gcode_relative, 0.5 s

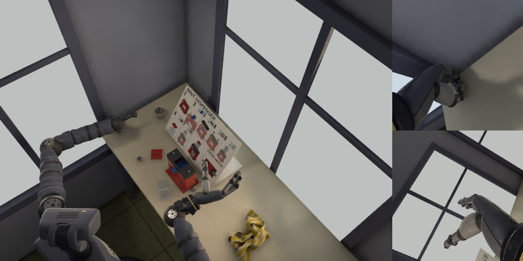R 544 -203 553, 89 39 23, 40 -92 0, 96, tips 15 -12 123, 21 106 124, 4 106 125, -13 107 122, -28 104 102. L 577 516 17, 1 0 -100, -25 -97 0, 19, tips 15 -29 124, 24 -63 125, 7 -62 126, -10 -40 60, -21 -40 54. Base. Camera 68 -523 1686, 40 36 -84, 67 -74 0

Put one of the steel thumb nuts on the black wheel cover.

T2 G91 G1 X0.8 Y-13.4 Z36.4 A0.0 B0.0 C0.0 S3.8
T2 M100 (ring) -0.8 -1.6 -2.0
T2 M100 (little) -0.4 -1.5 -2.0
